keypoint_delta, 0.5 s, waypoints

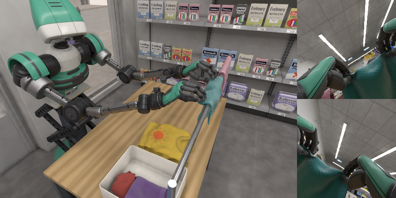R 187 346 540, 94 23 -25, 23 -97 -6, 4, tips 16 39 123, 21 57 125, 4 58 125, -12 53 122, -27 55 110. L 262 344 678, 72 32 -62, -24 95 21, 4, tips 16 -40 123, 21 -59 125, 4 -59 125, -12 -55 122, -28 -57 110. Base. Camera 666, -1 55 84, 100 2 0

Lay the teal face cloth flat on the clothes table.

R489493507499501500498510500t500508497i500496499m500498499r500500500l500500500 L488495507501498499499507501t500494498i500505498m500502499r500500499l500500500 B500500500
